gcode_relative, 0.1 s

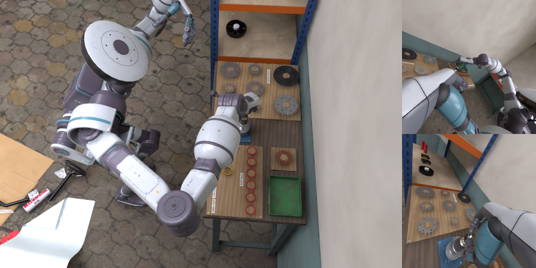R 642 31 960, 0 1 -100, 66 75 0, 3, tips 24 41 133, 28 71 135, 9 56 78. L 296 269 1151, -40 -86 -32, -92 35 20, 119, tips 21 14 152, 30 -130 154, 6 -130 154. Base. Camera 604 -827 2341, -9 47 -88, 99 14 -2

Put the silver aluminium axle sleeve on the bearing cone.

T1 G91 G1 X0.0 Y0.0 Z0.0 A0.0 B0.0 C0.0 S4.6
